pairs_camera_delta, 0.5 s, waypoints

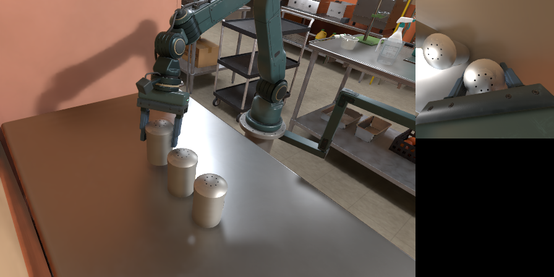R -119 0 686, -16 94 29, -97 -20 11, 67. Camera 496, 10 -81 -58

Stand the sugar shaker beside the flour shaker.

position x=-1 y=+11 z=+8 rotation rx=-0.1 ry=+0.0 rz=+0.1 grip=-10
